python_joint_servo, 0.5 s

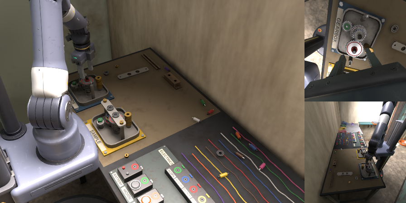R joints -54 32 100 0 48 109, 296 323 135, 0 0 -100, 82 57 0, 56. Torso joints 585. Base. Camera -48 -752 939, 40 63 -67, 85 -53 1
arm.servo_j([-0.940, 0.559, 1.741, -0.004, 0.839, 1.903])
arm.gripper.move(0.056)
torso.move(0.585)
base.move(0.000, 0.000, 0.000)

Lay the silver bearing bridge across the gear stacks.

arm.servo_j([-0.842, 0.655, 1.584, -0.004, 0.897, 1.619])
arm.gripper.move(0.047)
